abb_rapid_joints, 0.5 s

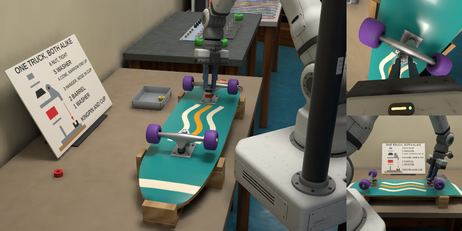R joints -2 36 103 13 53 3, 557 55 955, -19 17 -97, -18 -97 -13, 18. Torso joints 553. Base. Camera -651 718 1489, 83 -36 -43, -41 -91 -3
MoveAbsJ [-1.9,36.2,102.5,12.7,52.7,3.0], vmax, fine, tool0;
g_MoveTo 17.9;
Set_torso [553.1];
Set_base [0.0,0.0,0.0];

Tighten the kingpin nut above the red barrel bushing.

MoveAbsJ [-1.9,36.5,102.5,12.7,52.4,3.0], vmax, fine, tool0;
g_MoveTo 0.0;
Set_base [-0.1,0.0,0.0];
